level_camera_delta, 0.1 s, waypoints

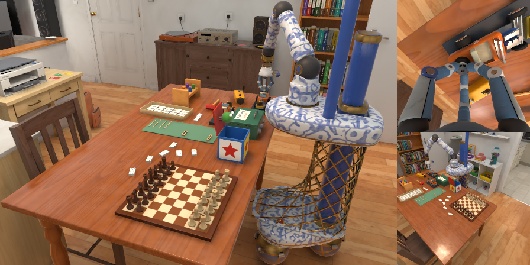R 421 657 1878, 0 100 1, -98 0 -22, 17, tips 0 -19 147, 14 7 146, -12 9 147. Base. Camera 760, 0 46 89, 100 0 0

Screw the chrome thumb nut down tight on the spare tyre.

R500500500500555500484t500519490i482490488m519486486 B501500500
